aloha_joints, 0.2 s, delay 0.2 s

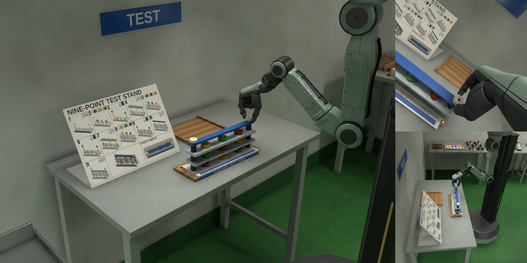R joints 9 -10 141 -9 -95 11, 447 -72 160, 0 1 -100, 91 -41 0, 11, tips 17 35 149, 23 78 150, 8 54 83, -13 51 74. Torso joints 707. Base. Camera 25 1521 863, 34 -84 -43, -93 -38 0
[0.162, -0.174, 2.463, -0.151, -1.656, 0.199, 0.10, 0.017, 0.035, 0.149, 0.023, 0.078, 0.150, 0.008, 0.054, 0.083, -0.013, 0.051, 0.074, 0.707, 0.000, 0.000, 0.000]

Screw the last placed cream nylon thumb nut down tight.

[0.160, -0.172, 2.464, -0.152, -1.660, 0.200, 0.16, 0.018, 0.030, 0.149, 0.022, 0.083, 0.150, 0.008, 0.054, 0.083, -0.013, 0.051, 0.075, 0.707, 0.000, 0.000, 0.000]
